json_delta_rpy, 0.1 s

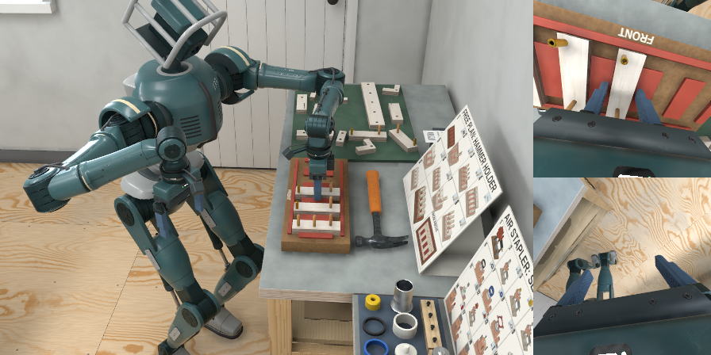R 344 -338 1042, 0 0 -100, 0 -100 0, 110. L 461 85 920, 1 0 -100, -51 86 0, 49. Base. Camera 1162 -1087 1899, -50 66 -56, 81 59 -3

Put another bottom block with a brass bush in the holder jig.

{"left": {"position": {"x": -0.1, "y": 0.0, "z": 5.0}}}
